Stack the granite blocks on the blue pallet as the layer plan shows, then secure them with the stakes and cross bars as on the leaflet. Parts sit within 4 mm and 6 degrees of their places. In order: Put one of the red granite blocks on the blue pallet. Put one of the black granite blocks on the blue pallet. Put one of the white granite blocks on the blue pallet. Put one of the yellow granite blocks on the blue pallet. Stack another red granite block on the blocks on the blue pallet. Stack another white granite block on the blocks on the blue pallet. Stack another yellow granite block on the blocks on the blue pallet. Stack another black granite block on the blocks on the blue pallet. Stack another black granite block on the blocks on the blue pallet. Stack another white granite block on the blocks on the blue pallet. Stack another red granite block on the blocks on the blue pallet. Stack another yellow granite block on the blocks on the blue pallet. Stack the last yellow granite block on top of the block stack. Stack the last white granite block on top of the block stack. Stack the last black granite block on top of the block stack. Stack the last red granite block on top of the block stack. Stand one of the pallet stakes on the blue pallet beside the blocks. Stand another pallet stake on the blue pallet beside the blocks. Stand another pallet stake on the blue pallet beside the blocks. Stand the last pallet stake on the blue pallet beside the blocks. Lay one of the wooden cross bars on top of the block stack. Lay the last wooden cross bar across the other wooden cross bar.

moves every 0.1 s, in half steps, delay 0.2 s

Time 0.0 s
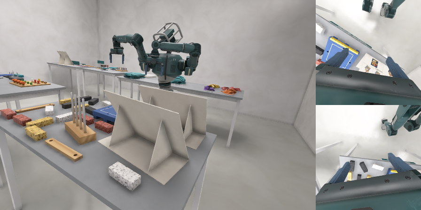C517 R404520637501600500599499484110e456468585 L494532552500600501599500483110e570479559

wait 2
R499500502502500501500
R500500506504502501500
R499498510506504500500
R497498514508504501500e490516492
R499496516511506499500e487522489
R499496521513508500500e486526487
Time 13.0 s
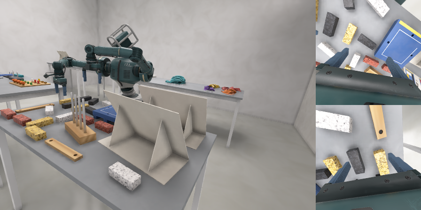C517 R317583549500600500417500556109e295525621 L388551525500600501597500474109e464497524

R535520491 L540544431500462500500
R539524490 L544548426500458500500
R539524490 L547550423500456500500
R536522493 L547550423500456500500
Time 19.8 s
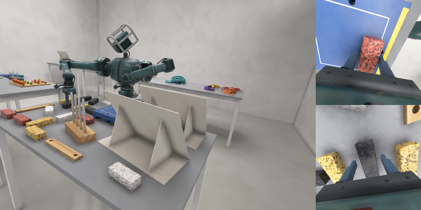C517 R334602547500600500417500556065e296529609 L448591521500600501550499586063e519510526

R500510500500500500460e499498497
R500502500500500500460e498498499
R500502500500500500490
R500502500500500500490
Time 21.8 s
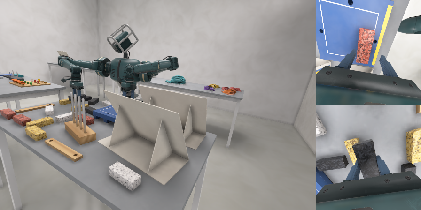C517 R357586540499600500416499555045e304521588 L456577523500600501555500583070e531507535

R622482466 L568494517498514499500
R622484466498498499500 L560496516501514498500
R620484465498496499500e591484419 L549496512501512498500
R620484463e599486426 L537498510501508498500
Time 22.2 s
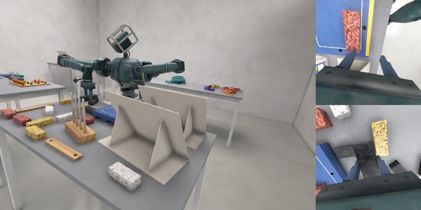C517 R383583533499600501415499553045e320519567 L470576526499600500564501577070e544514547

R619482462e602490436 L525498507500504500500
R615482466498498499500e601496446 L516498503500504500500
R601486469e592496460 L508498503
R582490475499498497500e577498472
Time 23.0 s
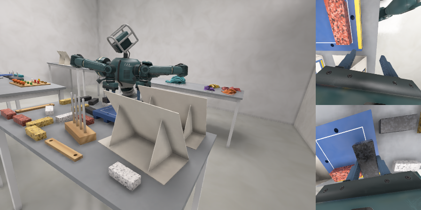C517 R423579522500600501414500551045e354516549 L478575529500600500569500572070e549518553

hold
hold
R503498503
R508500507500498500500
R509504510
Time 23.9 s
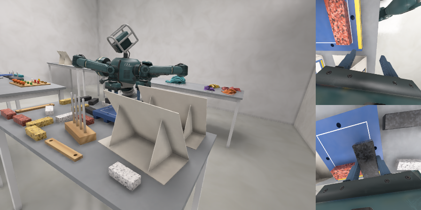C517 R426582523500600500413500550045e356518549 L477575529500600500569500572070e549518553

R503530497
R505524498
R505522498499500502518
R503516499
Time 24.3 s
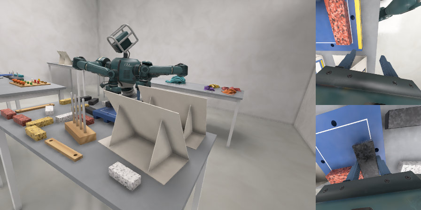C517 R427588522500600500413500550045e357521548 L477575529500600500569500572070e549518553

R502510501500500500500
hold
hold
hold
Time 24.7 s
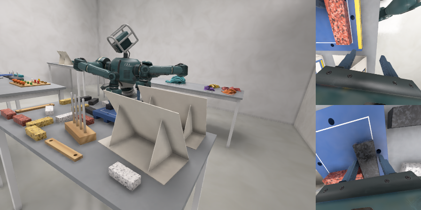C517 R428591522500600500413500550063e358523548 L478575529500600500569500572070e549518553

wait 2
R500486500 L495500502
R499470502 L487502506
R497448503 L475502512
R490440505500500500507 L462502519
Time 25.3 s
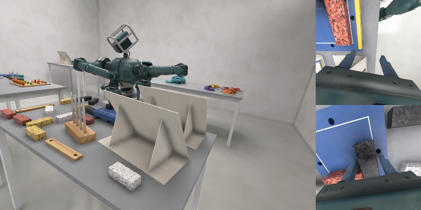C517 R428588522500600500413500550063e357521548 L476575529500600500569500572070e548518552

R471448511 L447502526e462460457
R449468520 L436504531
R421486532 L429504535
R401498542 L426504538
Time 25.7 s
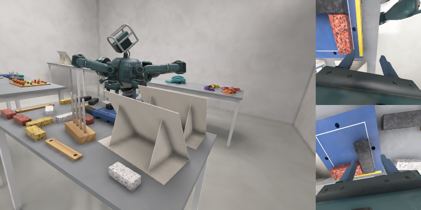C517 R422578525500600500413500550070e351516550 L466576534500600500569500572070e540510544

R389506546 L426504538
R386510548502498501500 L426504538e412462449
R384516549 L424504537e404464452
R382518548 L424502537e400470459
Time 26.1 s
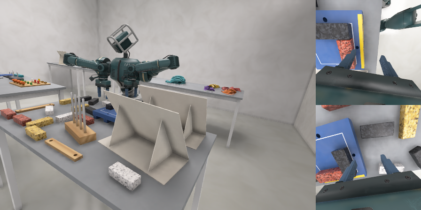C517 R397579535500600500413500549070e329516560 L449577543501600500569500573070e523502531

R382520548 L423504539501500503500e398478465
R386520548500498500500 L426508538e397484473
R386520548 L426516536e395490479
R384518547 L428524537
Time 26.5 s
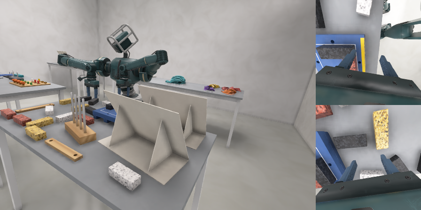C517 R375582543500600500413500549070e309519580 L435578550500600500569500573070e501497524

R382518548 L428528537
R384518549 L429530535
R384518547 L431530534
R384518547502498501500 L433530534
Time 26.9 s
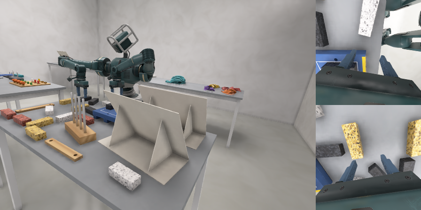C517 R348587554500600499412501548070e297524606 L418584559500600500569500573070e479498521

R386518548 L439526530
R389518546 L447524526
R402516540499500502500 L457520521e445510513
R419514533 L466516518
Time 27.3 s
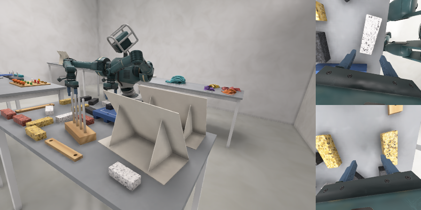C517 R325590564501600500412501548070e295528631 L406590565500600500569500573070e462502522

R444510523 L477510511
R466504512 L487506506
R484500505 L495502502
R495500502
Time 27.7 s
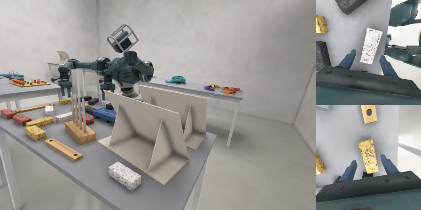C517 R314592568500600500412500548070e297530641 L402592567500600500569500573070e455503524

L498500499
hold
hold
hold
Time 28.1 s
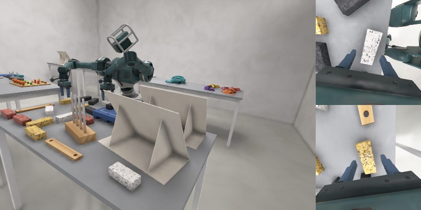C517 R314592568500600500412500548070e297530642 L402592567500600500569500573070e455504524

L506510502
L509522503
L508534503
L504540501
L502542501
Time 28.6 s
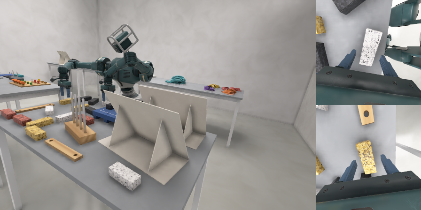C517 R314592568500600500412500548070e297530642 L403597567500600500569500573070e454506524

L502540501500500500460
L501530498500500500460
L500520500500500500460
L500510500500500500460
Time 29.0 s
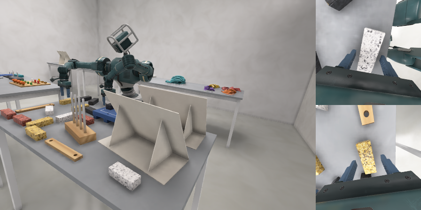C517 R314592568500600500412500548070e297530642 L403604567500600500569500573061e451510523

L500504500500500500460
L500500500500500500460
L500500500500500500490
L500500500500500500490
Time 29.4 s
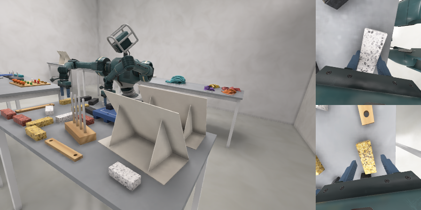C517 R314592568500600500412500548070e297530642 L403605567500600500569500573045e451511523

L500500500500500500490
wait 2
L500486500
L500468500
L501438498
L502416494500496500500
L510416484500488500500e544450502
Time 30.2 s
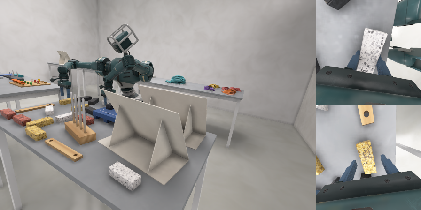C517 R314592568500600500412500548070e297530642 L403601567501600500569500573045e453508523

L520430473500480500500e553456499
L530438455500468500500e570464494
L537440441500456500500e585468493
L542448434500452500500e590472497
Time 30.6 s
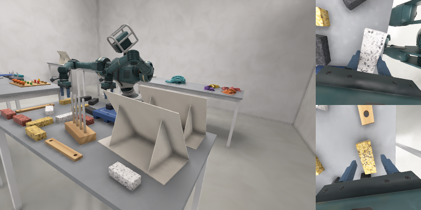C517 R314592568500600500412500548070e297530642 L406585563501600500561500579045e465498523

L544458433499450502500e586478502
L545472431500448500500e582488501
L547488430500446500500e575496503
L546496427500446500500e568502504
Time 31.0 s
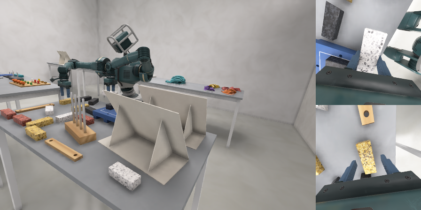C517 R314592568500600500412500548070e297530642 L415576549500600500529500596045e483494523

L546498427500446500500e566504506
L546498427500448500500e561504508
L548498428500446500500
L548496428497446501500
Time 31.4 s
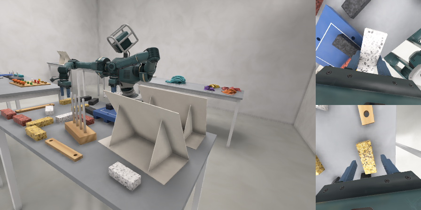C517 R314592568500600500412500548070e297530642 L426575532500600501486499599045e497495524

L548496428498446499500
L546496427500448500500
L546498427500446500500
L546502429500446500500e528504510
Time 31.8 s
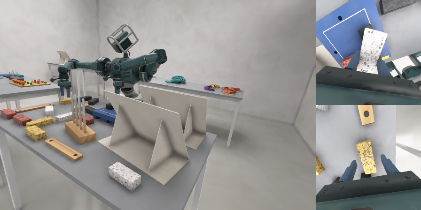C517 R314592568500600500412500548070e297530642 L435575519500600500453500588045e507497526

L544506433498450499500
L540512440498456499500
L532516450500464500500
L521514465500474500500
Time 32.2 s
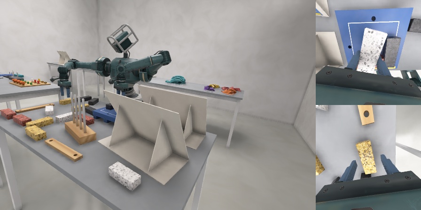C517 R314592568500600500412500548070e297530642 L445577503500600500422500562045e513499527

L513508479497484501500
L505500491497492501500
hold
hold
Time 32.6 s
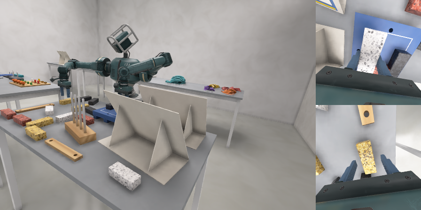C517 R314592568500600500412500548070e297530642 L448580497500600500414500551045e514501527

hold
R504502501 L499502502
R508506503 L497508503501502498500
R509512503 L497522503
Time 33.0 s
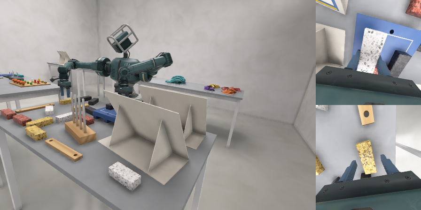C517 R314592568500600500412500548070e297530642 L448580497500600500414500551045e514501527

R508518503 L499530502
R506528502 L503534503
R504536501 L502530505e507530492
R500538500 L502524505
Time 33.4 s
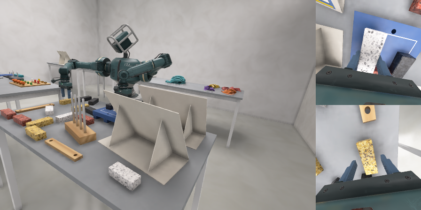C517 R316596569500600500412500548070e297530641 L448586498501600500414500551045e513503525

R498536499500500500460 L503522503500498500518
R500528500500500500460 L501514503
R500520500499500502460 L501510503
R500510500500500500460
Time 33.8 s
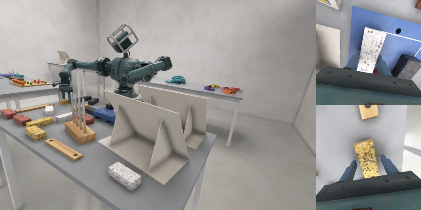C517 R316603569500600500412500548061e297530639 L448590499501600500414500551057e514508524

R500504500500500500460
R499500502500500500460
R499500502500500500490
R499500502500500500490
